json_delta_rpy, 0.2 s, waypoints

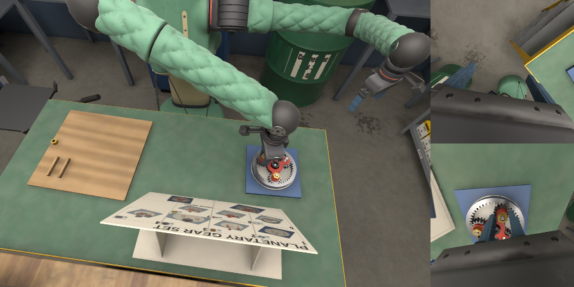R 686 362 64, 0 0 -100, -99 -11 0, 28. L 495 705 129, 0 0 -100, 50 -87 0, 110. Camera 1044 203 746, -50 -1 -86, -4 100 2

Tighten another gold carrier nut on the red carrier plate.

{"right": {"position": {"x": -1.1, "y": -0.1, "z": 1.2}, "rotation": {"roll": -0.1, "pitch": 0.1, "yaw": 16.5}}, "left": {"position": {"x": -0.8, "y": -0.1, "z": 0.3}}}
